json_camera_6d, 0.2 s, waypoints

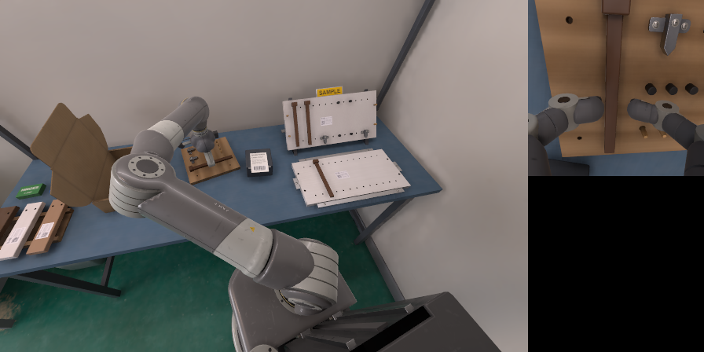R -258 -83 932, -4 53 85, -41 -79 47, 22, tips 0 -24 158, 30 125 157, 0 21 160, -30 123 159. Base. Head -23 53. Camera 747, 0 -61 -80
{"arm": {"position": [-0.258, -0.083, 0.932], "rotation": [-0.913, 0.324, -0.248, -0.406, -0.786, 0.467], "gripper": 0.022, "thumb": [0.000, -0.024, 0.158], "index": [0.030, 0.125, 0.157], "middle": [0.000, 0.021, 0.160], "ring": [-0.030, 0.123, 0.159]}, "base": [0.000, 0.000, 0.000], "head": [-0.398, 0.919]}

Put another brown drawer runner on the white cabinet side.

{"arm": {"position": [-0.259, -0.082, 0.933], "rotation": [-0.909, 0.331, -0.252, -0.414, -0.783, 0.465], "gripper": 0.022, "thumb": [0.000, -0.023, 0.158], "index": [0.030, 0.124, 0.157], "middle": [0.000, 0.021, 0.160], "ring": [-0.030, 0.125, 0.156]}, "base": [0.000, 0.000, 0.000], "head": [-0.396, 0.919]}
